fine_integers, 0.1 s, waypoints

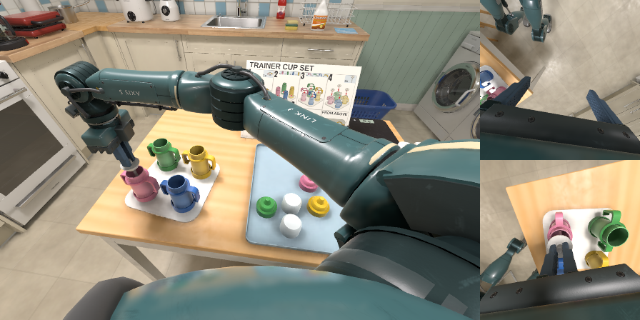R 567 18 159, 0 0 -100, 80 -60 0, 11. L 262 361 372, 0 0 -100, 0 100 0, 110. Base. Head -32 45. Camera 98 -43 525, 60 -37 -71, -53 -85 0
56676,1840,15925,28078,14009,-42,1144,26189,36064,37172,2,31414,-4,11000,0,0,0,-5543,7870

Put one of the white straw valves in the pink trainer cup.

56814,1872,14725,28133,13950,28,0,26252,35995,37150,2,31416,-2,11000,46,2,-1,-5495,7863
